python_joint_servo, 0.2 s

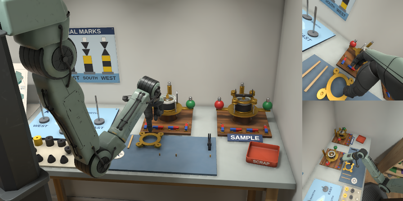R joints -2 7 115 17 -88 -25, 571 92 97, 0 0 -100, 85 52 0, 73, tips 19 10 149, 30 102 150, 8 102 150, -13 49 80. Torso joints 666. Base. Camera -397 -781 878, 66 59 -46, 64 -76 -6
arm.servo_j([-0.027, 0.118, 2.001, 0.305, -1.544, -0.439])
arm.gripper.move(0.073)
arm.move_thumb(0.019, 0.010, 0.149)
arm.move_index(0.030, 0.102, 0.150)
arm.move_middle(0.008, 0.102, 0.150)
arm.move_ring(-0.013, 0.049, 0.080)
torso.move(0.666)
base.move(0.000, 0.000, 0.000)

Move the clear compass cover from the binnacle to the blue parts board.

arm.servo_j([-0.040, 0.178, 1.986, 0.299, -1.584, -0.416])
arm.gripper.move(0.055)
arm.move_thumb(0.019, 0.020, 0.149)
arm.move_index(0.030, 0.091, 0.150)
arm.move_middle(0.008, 0.091, 0.150)
arm.move_ring(-0.013, 0.049, 0.079)
